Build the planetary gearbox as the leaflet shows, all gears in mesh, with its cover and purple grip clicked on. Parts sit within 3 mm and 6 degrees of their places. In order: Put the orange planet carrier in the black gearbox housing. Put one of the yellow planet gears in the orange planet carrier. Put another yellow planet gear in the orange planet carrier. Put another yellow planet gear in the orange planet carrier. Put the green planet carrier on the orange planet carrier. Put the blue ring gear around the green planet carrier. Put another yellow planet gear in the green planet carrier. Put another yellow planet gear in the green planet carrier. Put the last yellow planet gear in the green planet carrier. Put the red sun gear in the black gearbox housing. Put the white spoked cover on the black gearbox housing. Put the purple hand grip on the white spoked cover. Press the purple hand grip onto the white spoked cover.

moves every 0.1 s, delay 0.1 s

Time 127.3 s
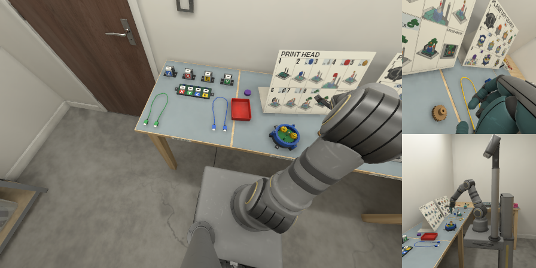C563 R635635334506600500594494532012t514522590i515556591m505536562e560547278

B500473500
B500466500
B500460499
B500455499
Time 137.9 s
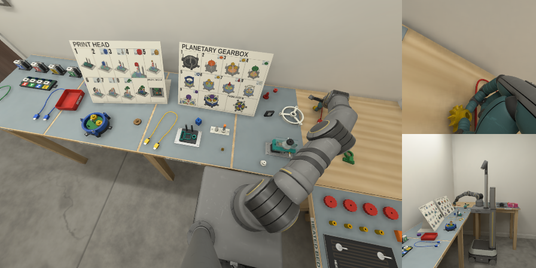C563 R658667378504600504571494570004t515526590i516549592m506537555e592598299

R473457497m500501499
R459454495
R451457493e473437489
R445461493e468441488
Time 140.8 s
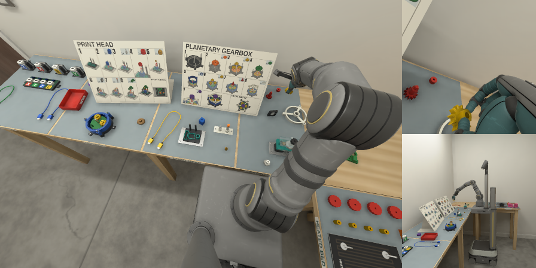C563 R598628372503600504571495570004t515526590i516549592m506538553e555548283

B483555501
B481562502
B480567502
B479570502
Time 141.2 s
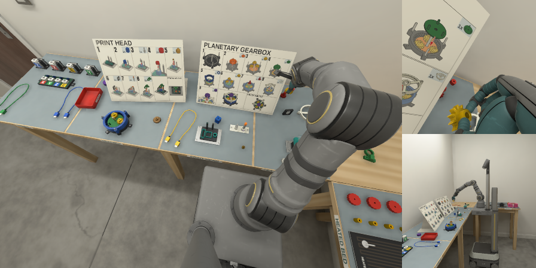C563 R599628372503600504571495570004t515526590i516549592m506538553e556548283

B478571501
B478571501
B479570501
B480567502
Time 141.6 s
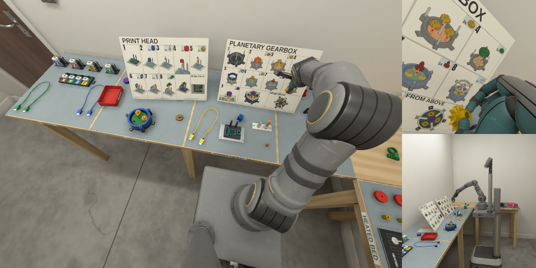C563 R599627372504600504571495570004t515526590i516549592m506538553e553548283

B481562502
B483555501
B485548501
B488539501
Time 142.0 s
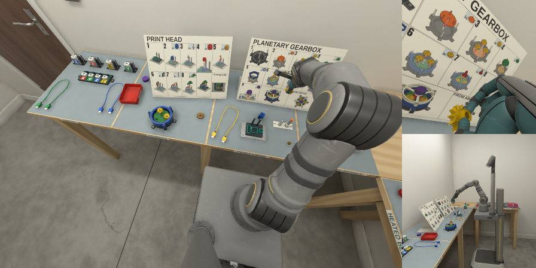C563 R599627372504600504571495570004t515526590i516549592m506538553e557548283

B491530501
B494520500
hold
hold
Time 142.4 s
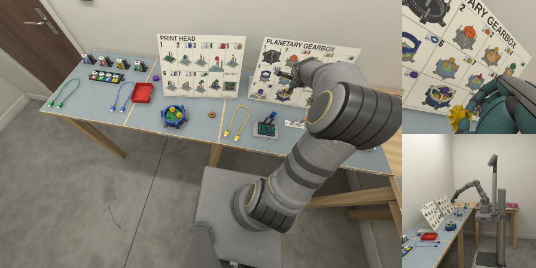C563 R599627372504600504571495570004t515526590i516549592m506538553e557548283

Rt501505498i501494496m500500499
hold
hold
hold
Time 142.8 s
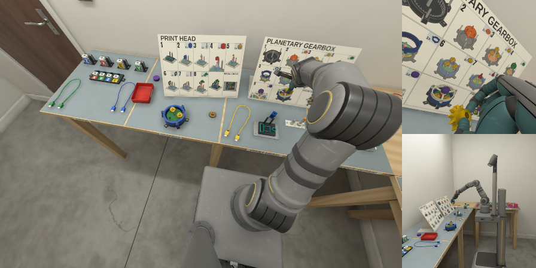C563 R599627372504600504571495570004t515526590i516549591m506538553e556548283

hold
R489501499500496500500
R476502498500491500500
R457504496500485500500
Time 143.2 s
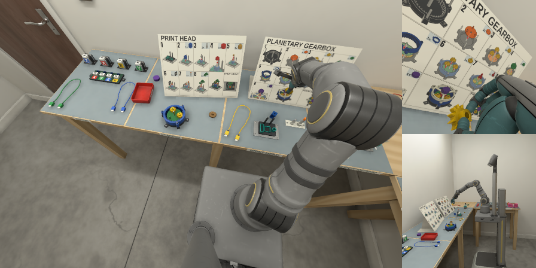C563 R598627372504600504571495571004t515526590i516549591m506538552e556548283

R445506494499480500500
R437508494499477500500
R433509494499475500500
R433509493500475500500
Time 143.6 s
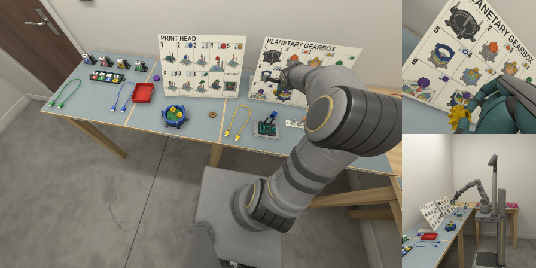C563 R583629371503600504556495583004t515526590i516549591m506538552e552546279

R433509493500475500500
R432508493500475500500
R432509494499476500500
R432509494499476500500
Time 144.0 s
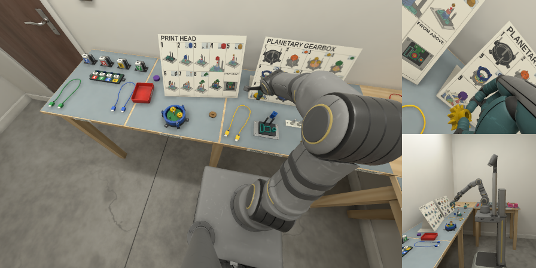C563 R561632369502600505531495595004t515526590i516549591m506538552e549544275

R433509494499476500500
R433509493500475500500
R433509494500475500500
R432509493500475500500
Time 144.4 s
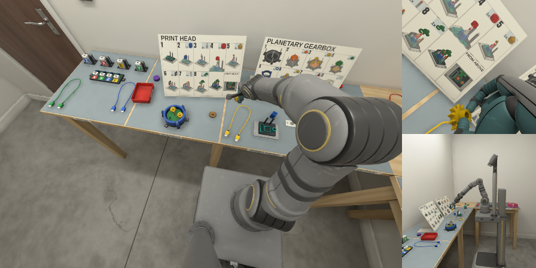C563 R540634366502600505504495600004t515526590i516549591m506538552e546543274

R432509494500475500500
R432509494500475500500
R433509493500475500500
R432509493500475500500
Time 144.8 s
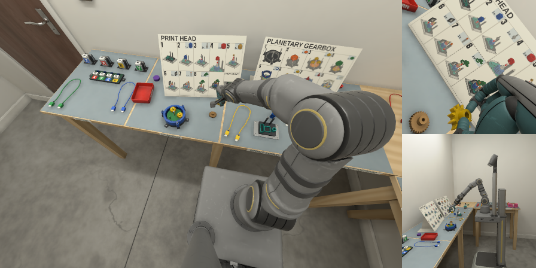C563 R518637364501600505477495597004t515526590i516549591m506538552e545544277

R433508493500476500500
R432508494500476500500
R433508494500476500500
R433509494500475500500e498520534
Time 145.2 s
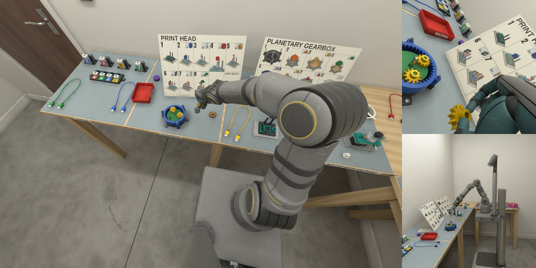C563 R496640362500600505451496587004t515526590i516549591m506538552e543547284

R433509493500475500500e497523536
R435510494500476500500e495527537
R438511494500477500500e491529535
R450515495500482500500e489528530
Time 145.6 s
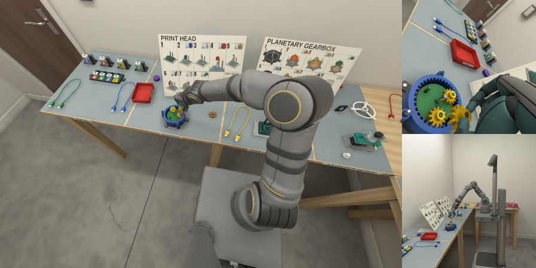C563 R471644360500600505427497568004t515526590i516549591m506538552e541557298

R465518496501487501500
R481514498501493501500
hold
hold
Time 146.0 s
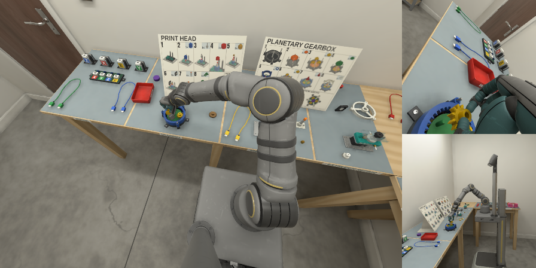C563 R460649358499600505418496558004t515526590i516549591m506538552e538562303

R501500500
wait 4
R502499500
hold
hold
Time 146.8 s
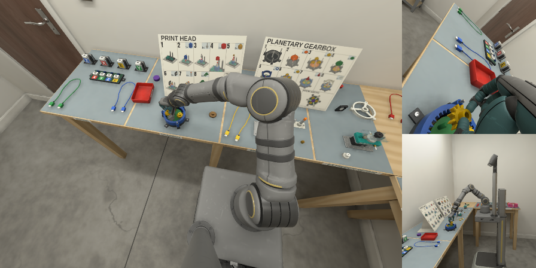C563 R460649358499600505418496557004t515526590i516549591m506538552e538562304

hold
R502508500
R502516499
R502523499500501500500
R501522499
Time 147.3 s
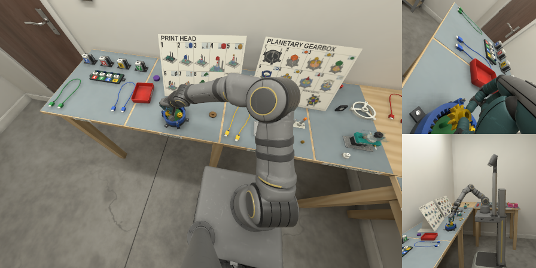C563 R460651358499600505418496557004t515526590i516549591m506538552e537563304

R501520499500503500500
R501516499500504500500
R501511500500504500500
R501505500
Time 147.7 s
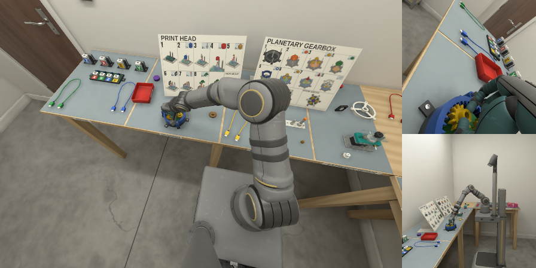C563 R460658358499600505419496559004t515526590i516549591m506538552e532564304

hold
hold
hold
hold
Rt500503499i501497499
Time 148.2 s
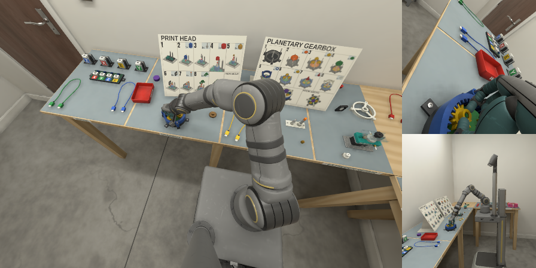C563 R460660358499600505421496561004t515526590i516549591m506538552e530563303

Rt499500500i500499500
Rt500499500i500501500
Rt500498500i499502500
Rt500497500i500502500
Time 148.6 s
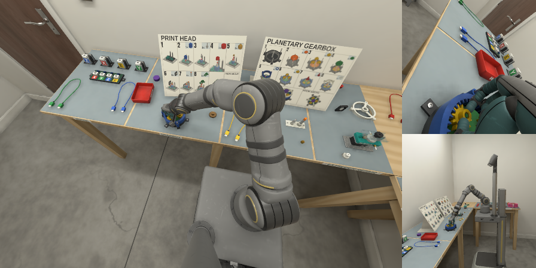C563 R460660358499600505421496561006t515525590i515550592m506538552e530563303

Rt500497500i500503500
Rt500496500i500504500m500500501
Rt499499500i499505500m500499505
Rm500498506
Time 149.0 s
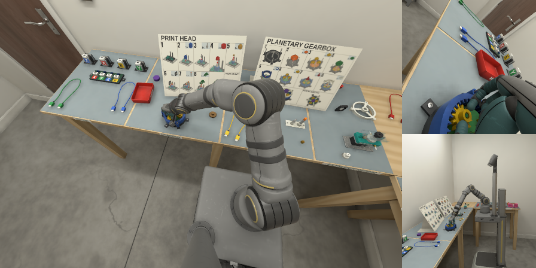C563 R460660358499600505421496561012t515521590i515554592m506537553e530563303

Rm500499506
R501494500m500500505
R501485500m500501504
R508477502
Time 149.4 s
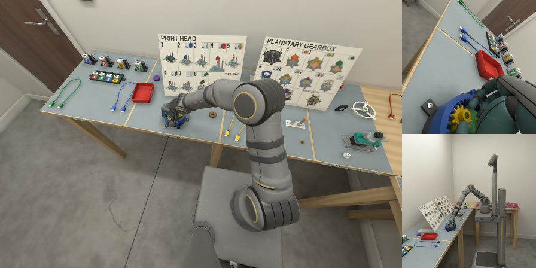C563 R460659358499600505421496561012t514522590i514557592m506536560e530563303

R521473506
R537477511
R549484515
R557494517
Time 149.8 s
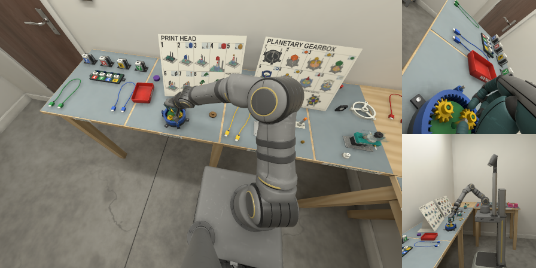C563 R467651360499600506421496561012t514522590i514557592m506537562e538561303

R559500518
R560503518
R559505517
R553505515
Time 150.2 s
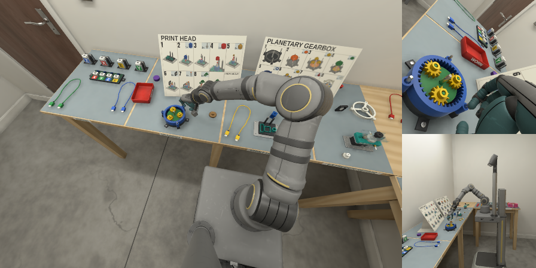C563 R485651366499600506421496561012t514522590i514557592m506537562e554563303

R544505513
R531503509
hold
hold
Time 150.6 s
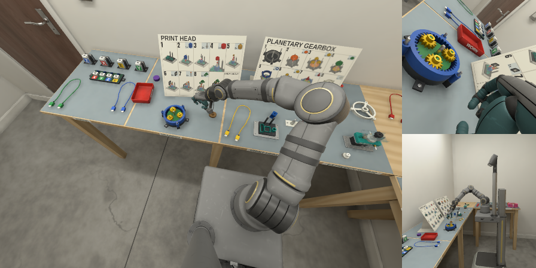C563 R499653370499600505421496561012t514522590i514557592m506537562e568568303

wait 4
R500500500
hold
hold
hold
B501498500
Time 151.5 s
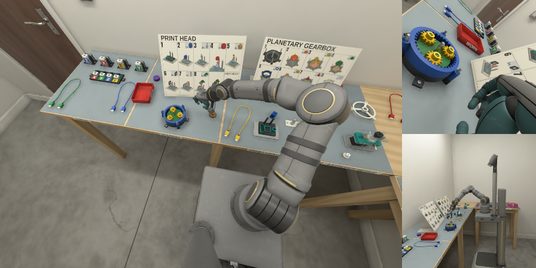C563 R499653370499600505421496561012t514522590i514557592m506537562e568568303

B503491500
B505482500
R503500500500500500500 B508471500
B511462500
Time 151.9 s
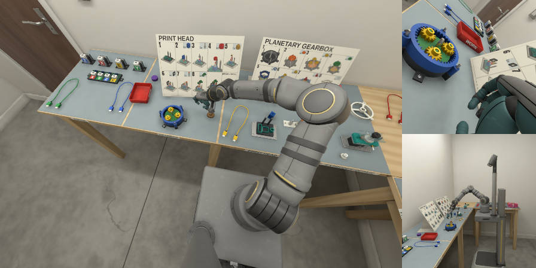C563 R499653370499600505421496561012t514522590i514557592m506537562e567568303

B514453500
B516445500
B518439500
R501499500 B520434500
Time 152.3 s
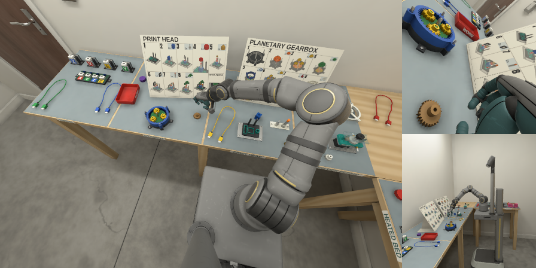C563 R500653370499600505421496561012t514522590i514557592m506537562e565568303

B521430499
B521428499
B521427500
B521429500
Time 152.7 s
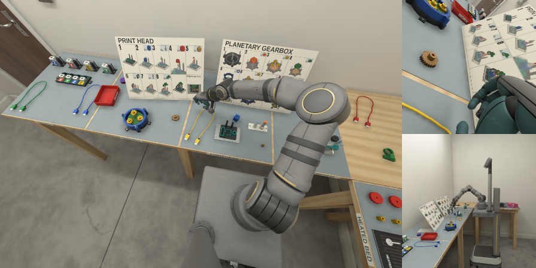C563 R499653370499600505421496561012t514522590i514557592m506537562e564568303

B520431500
B519436500
B518441500
B516447500
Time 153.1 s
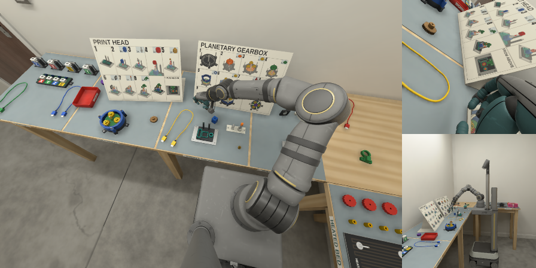C563 R499653370499600505421496561012t514522590i514557592m506537562e564568303

B513455500
B510464500
B508474499
B505484500
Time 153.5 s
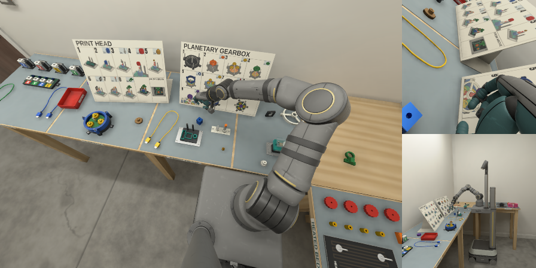C563 R499653370499600505421496561012t514522590i514557592m506537562e565568303

hold
hold
hold
hold
